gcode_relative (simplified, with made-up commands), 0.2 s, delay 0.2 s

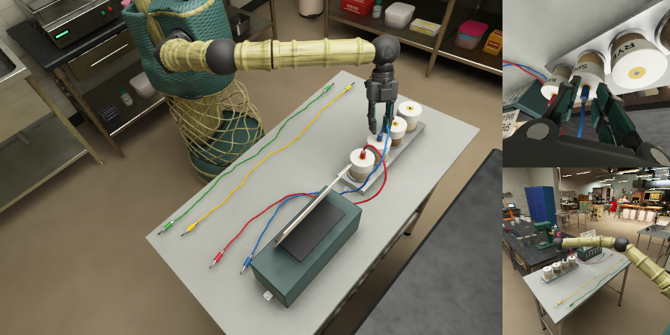R 1011 -285 159, 22 -42 -88, 87 49 -2, 30. Camera 1136 -1063 968, -41 45 -79, 85 51 -15

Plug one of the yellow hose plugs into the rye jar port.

G91 G1 X-12.6 Y21.7 Z7.6 A3.9 B0.4 C-1.5 S39.6
